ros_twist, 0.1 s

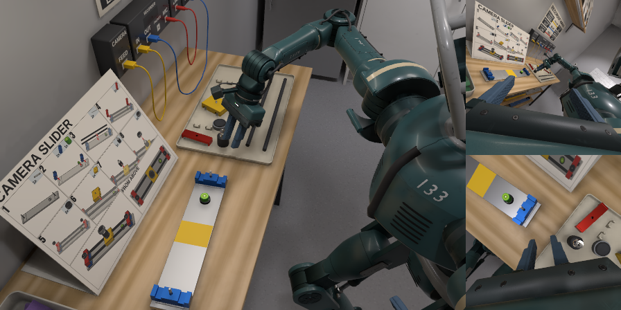R 372 -343 92, 32 14 -94, 44 -90 1, 28. L 307 243 307, 19 -97 -13, -88 -22 42, 110. Base. Camera 482 395 792, -11 -69 -71, -99 15 0

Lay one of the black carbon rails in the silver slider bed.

right_twist: {linear: {x: -0.083, y: -0.122, z: 0.002}, angular: {x: -0.13, y: 0.15, z: 0.72}}
right_gripper: {position: 0.028}
left_twist: {linear: {x: 0.000, y: 0.000, z: 0.000}, angular: {x: 0.00, y: 0.00, z: 0.00}}
left_gripper: {position: 0.110}
cmd_vel: {linear: {x: 0.000, y: 0.000}, angular: {z: 0.00}}
